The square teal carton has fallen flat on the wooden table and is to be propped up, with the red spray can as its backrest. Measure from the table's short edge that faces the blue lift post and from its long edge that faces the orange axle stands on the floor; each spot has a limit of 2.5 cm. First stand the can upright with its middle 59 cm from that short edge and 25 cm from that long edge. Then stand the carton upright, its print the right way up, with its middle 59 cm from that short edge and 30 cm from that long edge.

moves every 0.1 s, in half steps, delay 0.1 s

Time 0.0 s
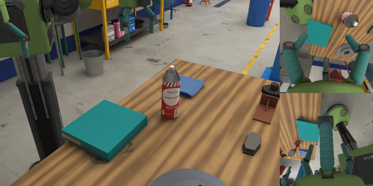C531 R413560393500600500402500479102e345518394 L493562444500600500598500521102e488507514

hold
L513508499
L531518496
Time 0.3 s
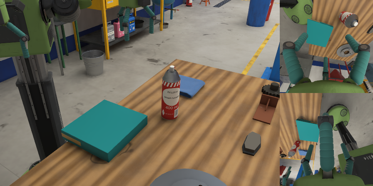C531 R413560393500600500402500479102e345518394 L493562444500600500598500521102e488507514

L555534493
L576548490502500501500
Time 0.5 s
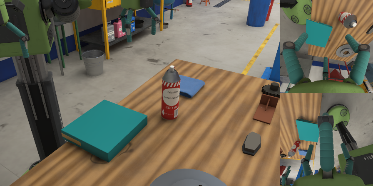C531 R413560393500600500402500479102e345518394 L496563444500600500598500521102e488508514

L590558490
L598564492
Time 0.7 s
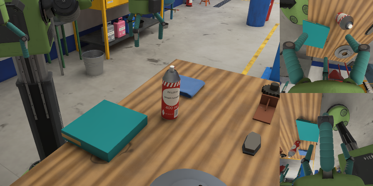C531 R413560394500600500402500479102e345518394 L502567443500600500598500521102e490510513

L596564496
L592564498
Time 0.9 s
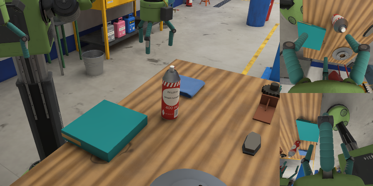C531 R414560393500600500402500479102e345518394 L511573442499600501598501521102e493513510

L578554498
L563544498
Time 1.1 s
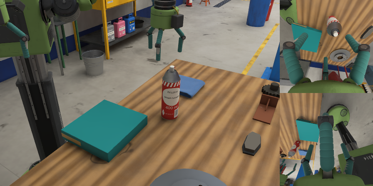C531 R414560393500600500402500479102e345518394 L518578442499600501598501521102e496516508

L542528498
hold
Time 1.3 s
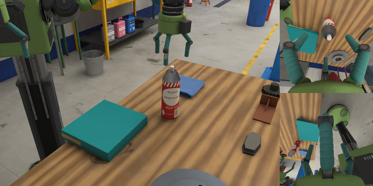C531 R414560393500600500402500479102e345518394 L524582442499600501598501521102e498519507

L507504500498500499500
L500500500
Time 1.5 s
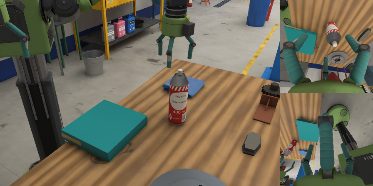C531 R414560393500600500402500479102e345518394 L525583442499600501598501521102e498520506

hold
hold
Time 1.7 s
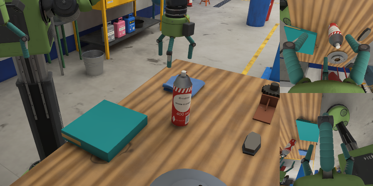C531 R413560393500600500402500479102e345518394 L525583442499600500598501521102e498520506

hold
L506502494494506494500
L511506490486510488500
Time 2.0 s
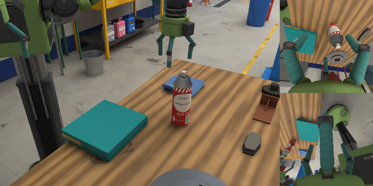C531 R414560393500600500402500479102e345518394 L525583442500600500598500521102e498520506

L517508485478516483500
L520508484473520480500
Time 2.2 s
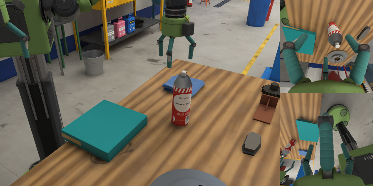C531 R414560393500600500402500479102e345518394 L526583441502600497598498518102e498520507

L519506486476520482500
L515506488481516485500
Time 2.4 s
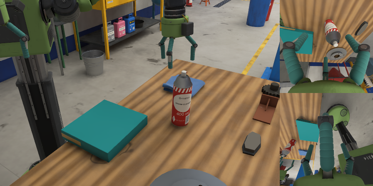C531 R413560393500600500402500479102e345518394 L528584440507599489599494513102e497520510

L508504491488510490500
hold
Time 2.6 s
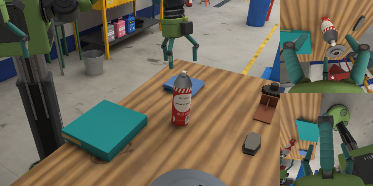C531 R413560394500600500402500479102e345518394 L529585439511598483599490508102e496520513

hold
hold
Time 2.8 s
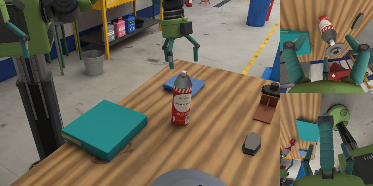C531 R414560393500600500402500479102e345518394 L529585438513597480599488507102e495520514

hold
L504522498
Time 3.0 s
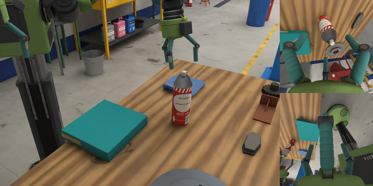C531 R413560393500600500402500479102e345518394 L529585438513597479599488507102e495520514

L505546496
L507570493
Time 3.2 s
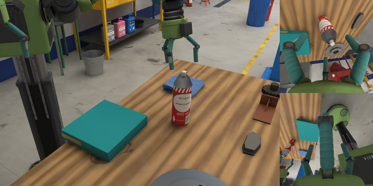C531 R413560394500600500402500479102e345518394 L530586438513597479599488507102e495520514

L507578490
L507576490
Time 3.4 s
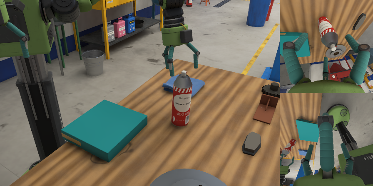C531 R413560393500600500402500479102e345518394 L530593437513597479599488507102e496521513

L505570492
L503558495
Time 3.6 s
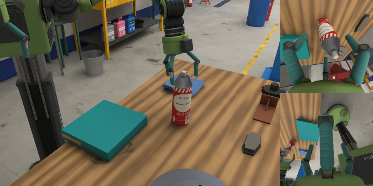C531 R414560393500600500402500479102e345518394 L531599437513597480599488507102e498523511

L502548497
L502530497
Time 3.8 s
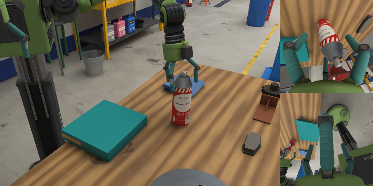C531 R414560393500600500402500479102e345518394 L531604436513597480599488507102e499525509

L501516498
hold
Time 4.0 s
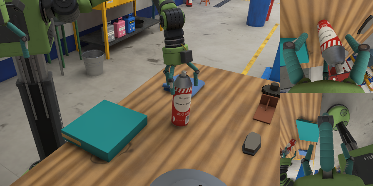C531 R414560393500600500402500479102e345518394 L531607436513597480599488507102e500526508

L500500500500498500460
L500500500500500500460
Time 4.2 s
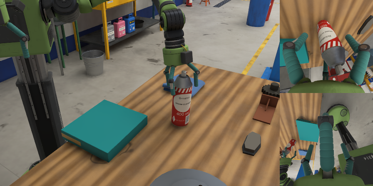C531 R414560393500600500402500479102e345518394 L531607436513597480599488507102e500527508

L500500500500500500460
L500500500500500500460
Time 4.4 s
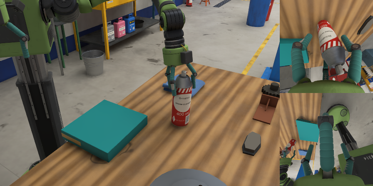C531 R413560393500600500402500479102e345518394 L531607436513597480599488507074e500527508

L500500500500500500490
L500500500500500500490
L500500500500500500490
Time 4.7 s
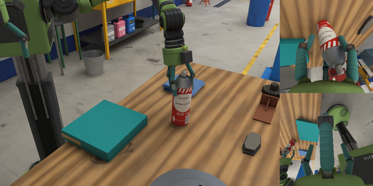C531 R413560393500600500402500479102e345518394 L531607436514597479599488507071e500526508

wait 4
L504476493
L509454482
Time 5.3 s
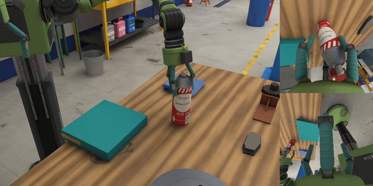C531 R414560393500600500402500479102e345518394 L531607436514597479599487507071e500526508

L525450447500504500500
L540462414500506500500
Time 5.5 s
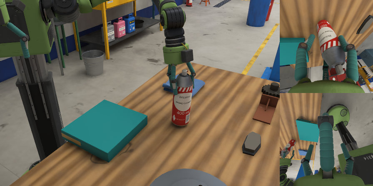C531 R414560393500600500402500479102e345518394 L532604435513597480599488507071e500527508

L550484387498508499500
L558498378498508499500
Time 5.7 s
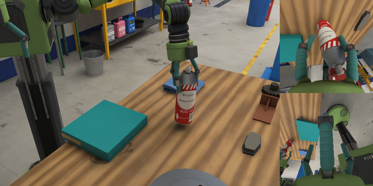C531 R413560394500600500402500479102e345518394 L534600429513597480599488505071e503531504

L555514386
L546524401497504501500
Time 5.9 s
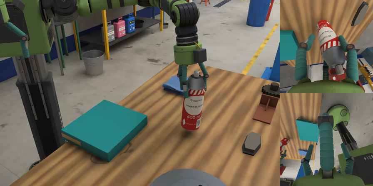C531 R414560393500600500402500479102e345518394 L539600419512597480599488502071e506543495

L529532430
L515534459
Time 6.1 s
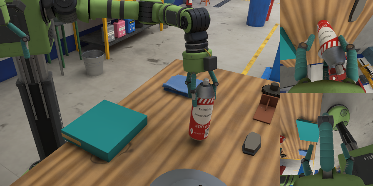C531 R414560393500600500402500479102e345518394 L544602410511597480599489501071e507556484

L506524483
L503512495499502497531
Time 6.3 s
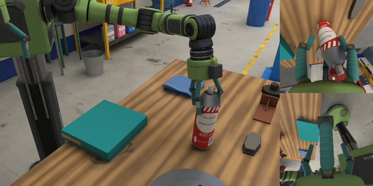C531 R414560393500600500402500479102e345518394 L545605405511597479599489501071e506560478

hold
hold
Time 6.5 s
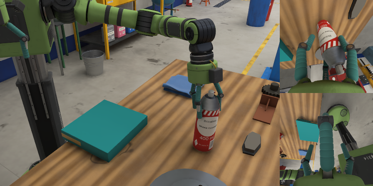C531 R414560393500600500402500479102e345518394 L546607405511597479599488501072e506561477

L499502497
hold
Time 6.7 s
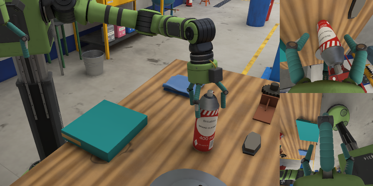C531 R413560394500600500402500479102e345518394 L546607405512597479599488500102e506561477

hold
hold
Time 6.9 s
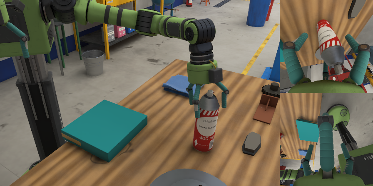C531 R413560393500600500402500479102e345518394 L546607404512597479599488500102e506561477

L499472504
L496442507
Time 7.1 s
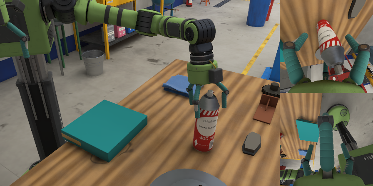C531 R414560393500600500402500479102e345518394 L546607404512597479599488500102e506561477

L491404506500502493500
L483390503499504487500
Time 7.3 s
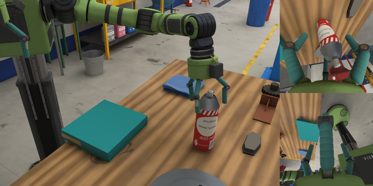C531 R414560393500600500402500479102e345518394 L546601405512597479599488500102e506560477

L477404492499508476500
L472432481501514465500
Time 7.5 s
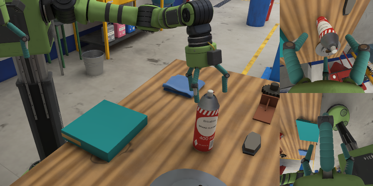C531 R414560393500600500402500479102e345518394 L544592405516596478599484499102e506558478

L466468471501516458500
L464492467501518455500
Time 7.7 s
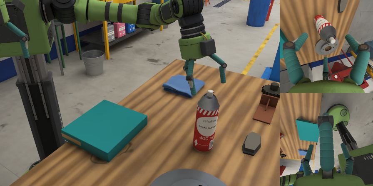C531 R413560394500600500402500479102e345518394 L542586403525594478596473495102e507556478

L461510468501518455500
L456520472501518455500
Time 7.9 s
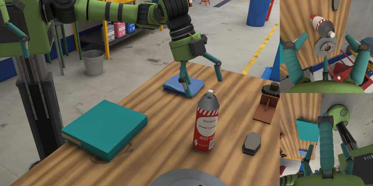C531 R414560393500600500402500479102e345518394 L539586401537590476591460490102e507556479

L450528474501518455500
L445534478501518455500
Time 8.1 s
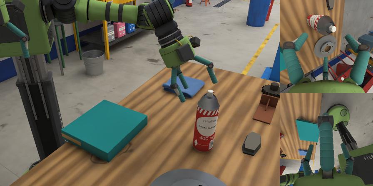C531 R414560393500600500402500479102e345518394 L535588398547585475585449485102e507557480

L440540482501518455500
L434542488501518455500
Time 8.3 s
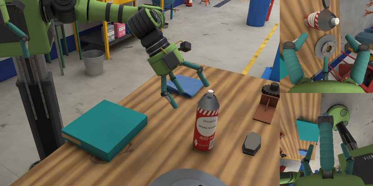C531 R413560394500600500402500479102e345518394 L530590397557578472576438481102e506558481

L427542495503518454500
L420540502503518454500
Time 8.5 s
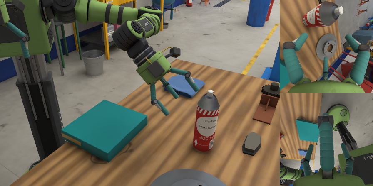C531 R414560393500600500402500479102e345518394 L525594395565570469566428477102e506560480

L410536510503516454500
L401534516506516454500
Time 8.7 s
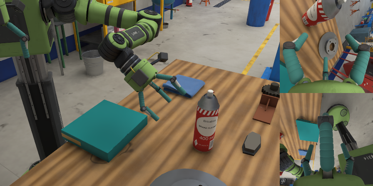C531 R414560393500600500402500479102e345518394 L518598396572561466554420473102e505564479

L391530524508514455500
L383526522510514456500e459594457
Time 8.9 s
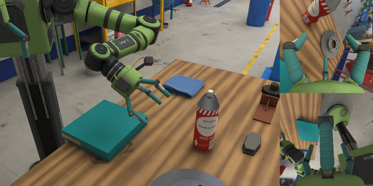C531 R414560393500600500402500479102e345518394 L509601397578551464542415469102e504568477

L391514503505516467500e434630473
L426508504503510478500e405662514
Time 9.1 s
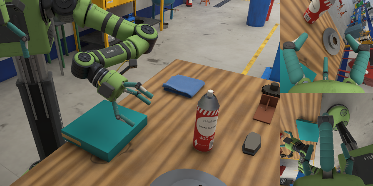C531 R414560393500600500402500479102e345518394 L499603399582542461529411465102e501575474

L470506521504498486500e402650544
L493506533506492487500e423604545
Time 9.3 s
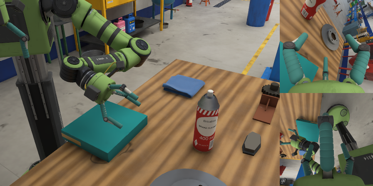C531 R413560393500600500402500479102e345518394 L492603398582538458523410464102e494588473

L493504529505494489500e452556526
L484502518504498491500e471532512
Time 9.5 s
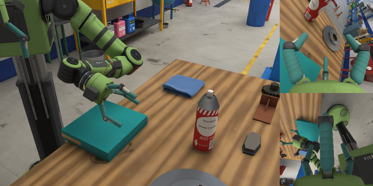C531 R413560393500600500402500479102e345518394 L492603402585536461521410463102e487599477

L478504512504500491500e478522505
L475504510504502491500e479520503
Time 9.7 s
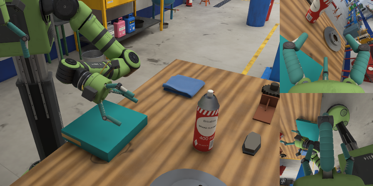C531 R414560394500600500402500479102e345518394 L491604403586534461519409462102e484602478

L475504510504502491500e479520503
L468504513504502491500e475522502
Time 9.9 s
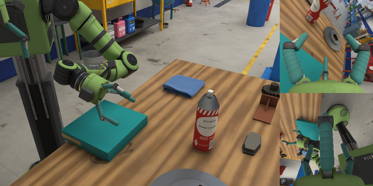C531 R413560393500600500402500479102e345518394 L488604404587532461516409461102e482603478

L441504524506504483500e451540509
L409504541512506474500e420558520
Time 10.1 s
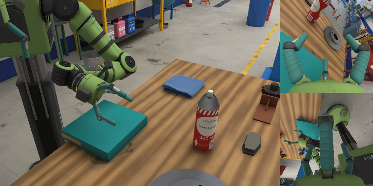C531 R414560393500600500402500479102e345518394 L486604405587530461513409460102e480605479

L385502556516508468500e399566534
L376500565517510466500e387562553
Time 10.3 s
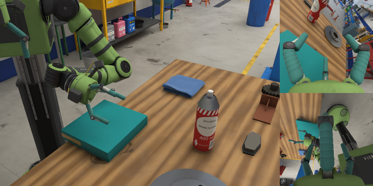C531 R414560393500600500402500479102e345518394 L478605409588525460505410456102e475609480

L378502571519512467500e381552573
L380508574521512468500e378538595
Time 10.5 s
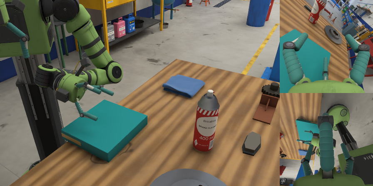C531 R413560393500600500402500479102e345518394 L467605414589518458495413452102e466615484

L386520579525512469500e381518616
L393534580528514468500e389498630
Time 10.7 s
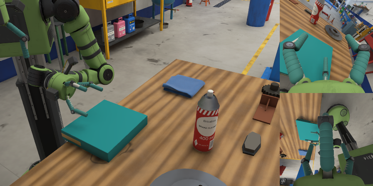C531 R414560393500600500402500479102e345519394 L457606421589513456486417447102e456619491

L408558576531514468500e405478634
L424580570534514467500e425466623
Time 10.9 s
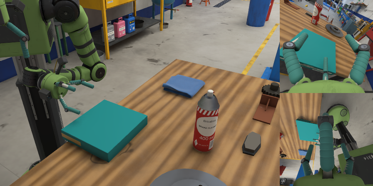C531 R414560393500600500402500479102e345518394 L448609427588509454476423441102e446620501

L445598559535514468500e458466590
L464606551534514470500e476472563
